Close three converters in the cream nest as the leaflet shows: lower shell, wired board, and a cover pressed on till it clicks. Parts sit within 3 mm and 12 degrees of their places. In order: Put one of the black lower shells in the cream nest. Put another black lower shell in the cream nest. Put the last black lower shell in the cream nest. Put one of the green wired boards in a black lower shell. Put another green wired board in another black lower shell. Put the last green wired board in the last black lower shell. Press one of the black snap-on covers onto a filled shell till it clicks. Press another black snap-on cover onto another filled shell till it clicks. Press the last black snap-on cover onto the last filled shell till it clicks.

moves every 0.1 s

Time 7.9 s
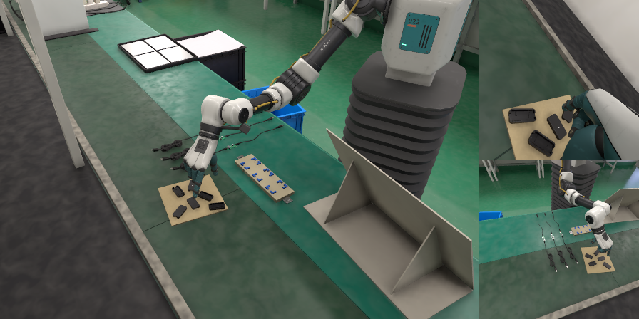C538 R475693458499600497455497411072t515488623i515606624m506543574r490540566l478539559e544653535

R501498500
hold
Rt500511502i500489502
R502498500
Rt500512500i500487499
Rt500509496i500489492
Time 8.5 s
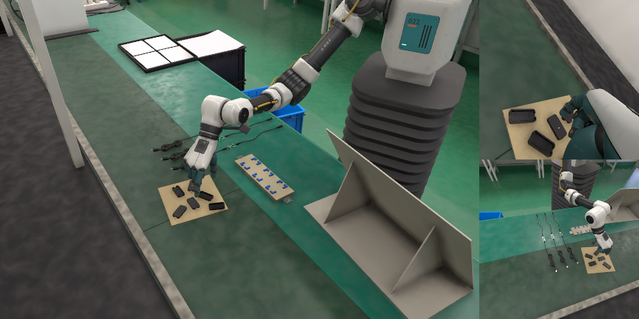C538 R475693458499600497455497411053t515499625i515593625m506543574r490540566l478539559e544653535

Rt500509492i500488486
Rt501512484i501489485
Rt500510486i501490490
R501499500499499500500t501511490i501492496
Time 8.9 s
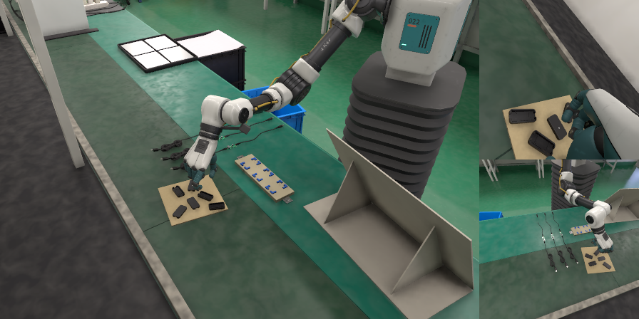C538 R475693458499600497455497411032t516513613i516577610m506543574r490540566l478539559e544653535

R501504499499496501500t500504496i500496499
R500510499500492501500t500504499i500498500
R499515498500488500500i501498499
R498517497499486500500t500506499i501494498m500500498r500501498l501501498
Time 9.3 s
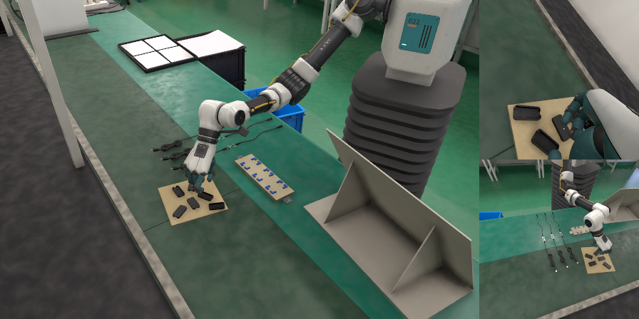C538 R475696458498600497463496407022t516520606i517572608m506543574r490540566l478539559e543652533

R499518498500488500500t500500499i500498500m501500500r500501500l501500500
R500517499500491501500t501505499i501495499m500500498r500500498l500500499
R501514499t500500501i499503501m500500501r500500501l500500501
R502511500t500500501l500500501
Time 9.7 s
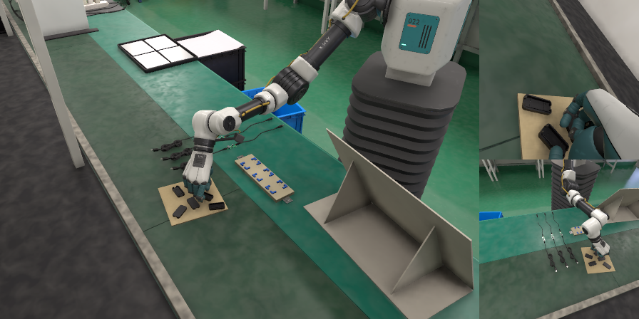C538 R474705457499600496478496403015t517525606i518567607m506543573r490540565l479539558e542649529

R502505500500500500500i499504501
hold
Rt501498502
hold
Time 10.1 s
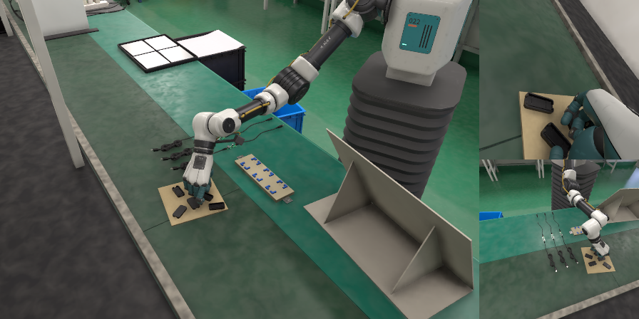C538 R474706456498600496478496403018t517524605i517571608m506543574r490541566l479539559e542649528

Rt501497502
R502501501
R503499501500500499500t501497503
R504498502
R506498502500500499500
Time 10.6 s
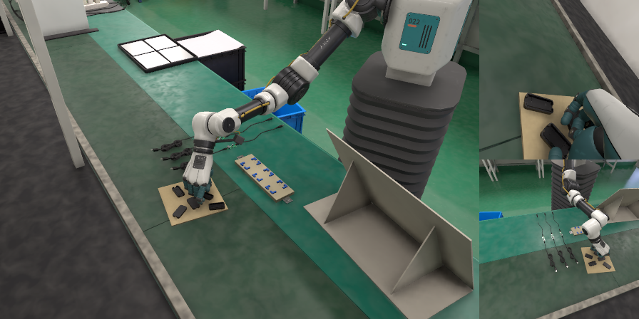C538 R474705456499600496478496403019t517523606i517571608m506543574r490541566l479539559e542649529

R507501502
R505504501
R503504500t499501499
R502503500
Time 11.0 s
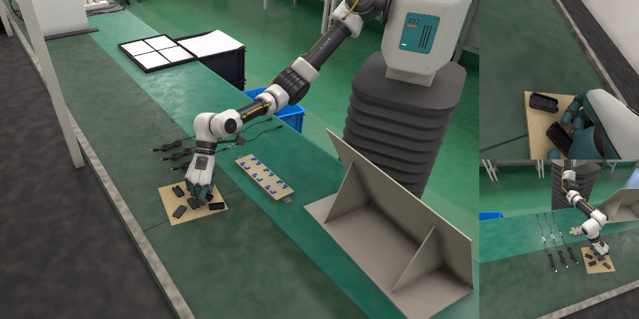C538 R475707457500600496478496403021t517521607i517571608m506543574r490541566l479539559e542650530

Rt499502499
hold
R501502500
hold
hold
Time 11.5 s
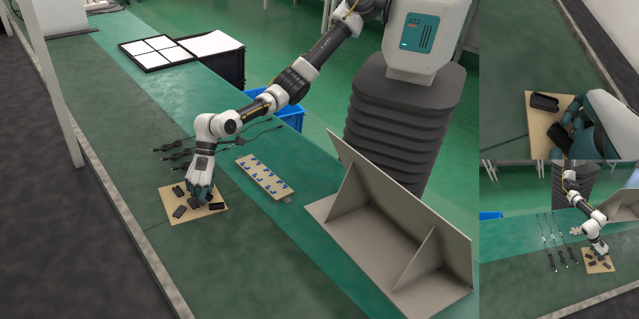C538 R475707457500600497478497403019t517523605i517571607m506543574r490541566l479539559e542650529

Rt500501501i500499500
Rt501504501i501495500
hold
R502501500i501495500
R502500500t500503500i500495500
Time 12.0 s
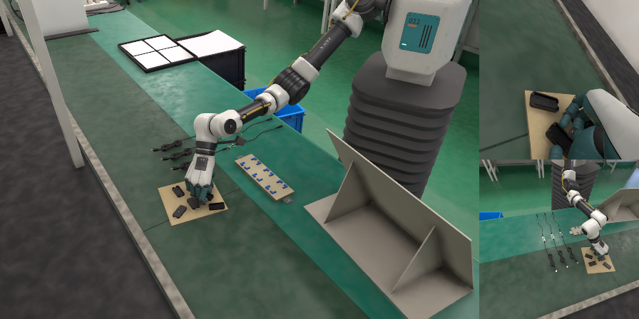C538 R475707457500600497478497403014t517525606i518565608m506543574r490541566l479539559e542650529

Rt500503500i500495500
Rt500499501i499500500
Rt500501500i500498499m500500499r500500499l500500499
Rt501502499i501497498m500500497r500500497l500500497
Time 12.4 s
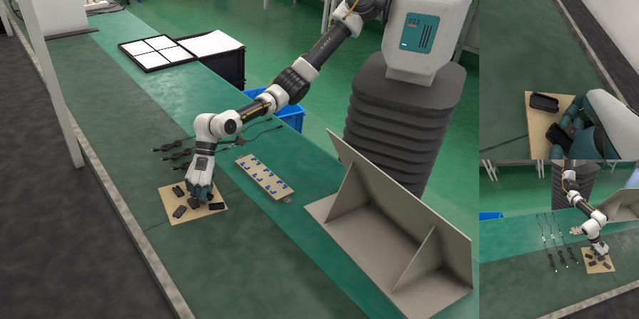C538 R475707457500600496478496403013t517526606i518564608m506543574r490541566l479539559e542650529

Rl501500497
Rt501503500i501496499m500500497r500500497
Rm500500497r500500497l501501498
Ri500496499m500500497l500500498
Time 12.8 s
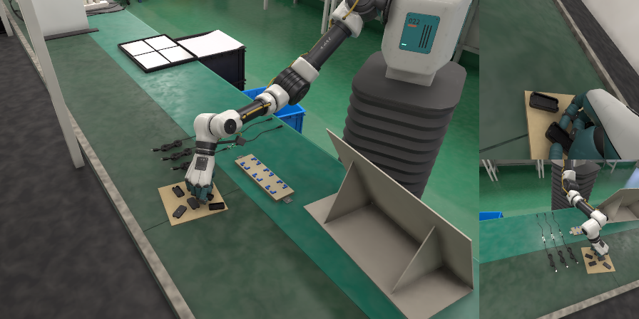C538 R475707457500600496478496403011t517528606i518564608m506544569r490540562l479540555e542650529

Rt500502499m500500497r500500497l500500498
R501498500
R502497500m500500497r499501498l500501498
R502495500
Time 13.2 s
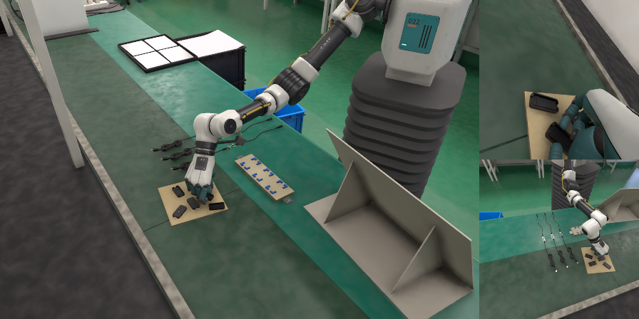C538 R475707457500600496478497403010t517528607i518563608m506544566r490541559l479540553e542650529

R502492501
R503487502500499500500m500501499r500501499l500501499
R510482504500496500500
R518477507500492500500
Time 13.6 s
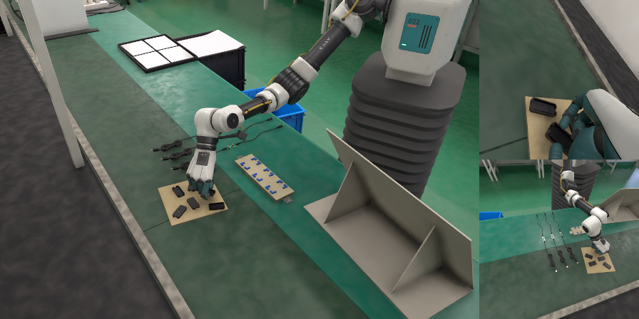C538 R477703457500600496480496402011t517528607i518563608m506544564r490542558l478541552e542651532

R531476513500486500500
R541477517500481500500
R550481521500476500500
R554485522500474500500
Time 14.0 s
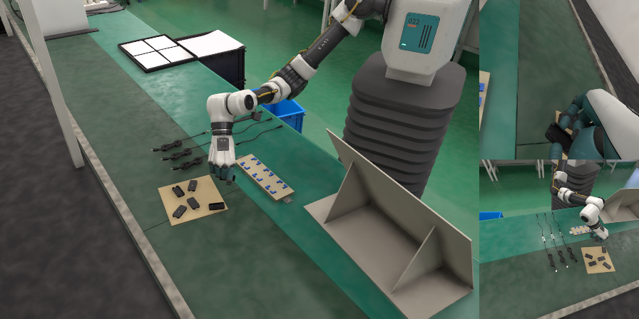C538 R495694465500600496510496401011t517528607i518563608m506544564r490542558l478541552e543654546

R557493523500473499500
R557501523500473499500
R550507521500476499500
R543511517500479499500
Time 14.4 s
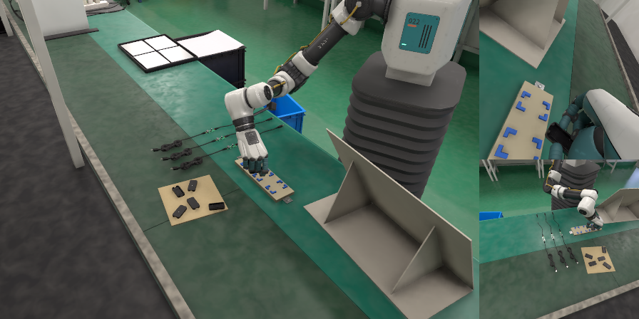C538 R516695474501600497544497410011t517528607i518563608m506544564r490542558l478541552e546656560

R535512514500483499500
R526510510500488499500
R514506505500493499500
hold
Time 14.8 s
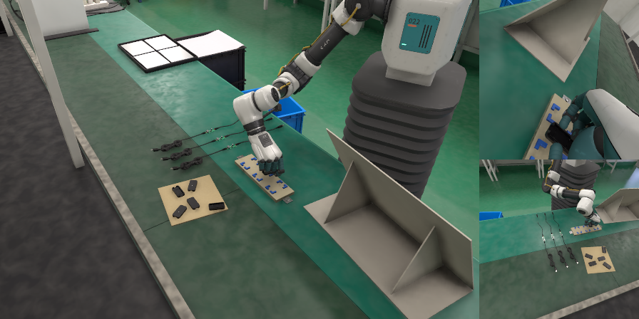C538 R525699477502600497557496418011t517528607i518563608m506544564r490542558l478541552e550658564

R501499500
hold
hold
R499500501500498500500
R496502504500495500500
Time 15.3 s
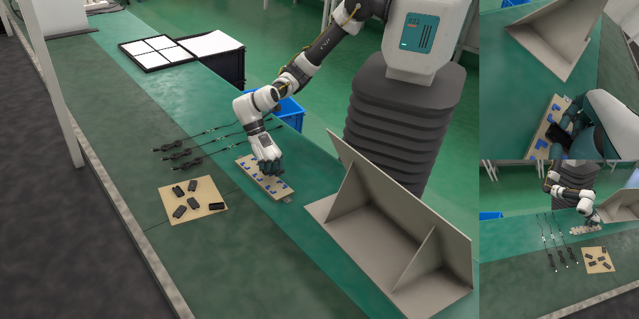C538 R524699477502600497557496418011t517528607i518563608m506544564r490542558l478541552e550658563

R493505506500492500500
R491507508500490500500
R492507507500491501500
R494506505500493501500
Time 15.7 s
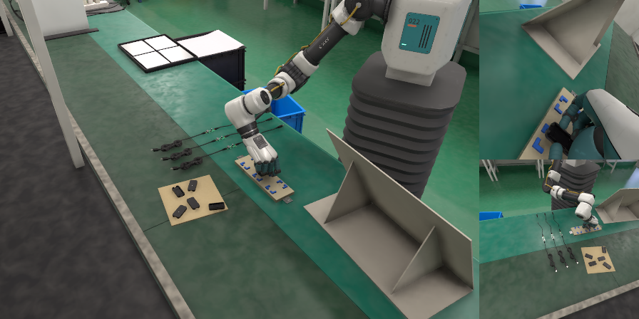C538 R521702480503600497566496425011t517528607i518563608m506544564r490542558l478541552e547657562

R497505503
R500504502
R501503501
R501502500
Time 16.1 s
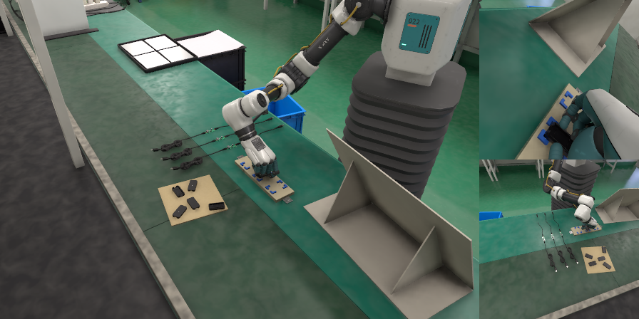C538 R520704481502600497569496428011t517528607i518563608m506544564r490542558l478541552e547657561

R501501500
Rt499502498r500501499
hold
hold
R501498500i500497500
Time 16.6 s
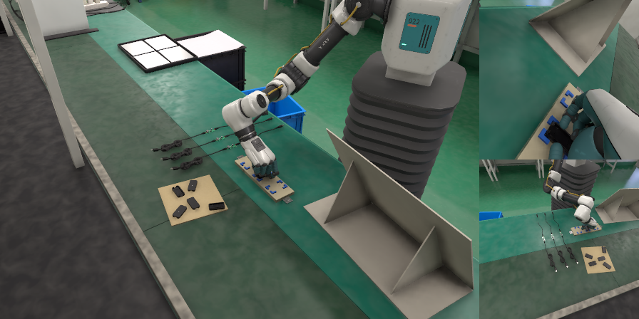C538 R520705481502600497569496428011t517528606i518564608m506544564r490543557l478541552e548657561

R501498500500499500500t500501500i500499500
R501497500t500499500i500501500
R501497500t500496501i500503500
R501496500t499494500i499506499r500500501
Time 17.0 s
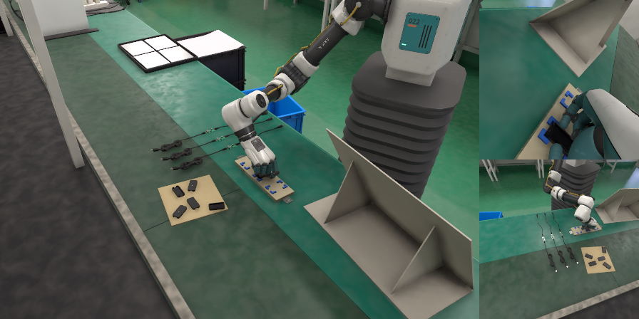C538 R520705481503600497570496428013t517526607i518565608m506544564r490543557l478541552e547657560

R501495500i499506500m500499505r500499502l501498502
R501492500t500498500m500500506r500497504l500498505
R500488499m500500506r500498504l500499505
R495483495500503501500t500501500m500500505r500498504
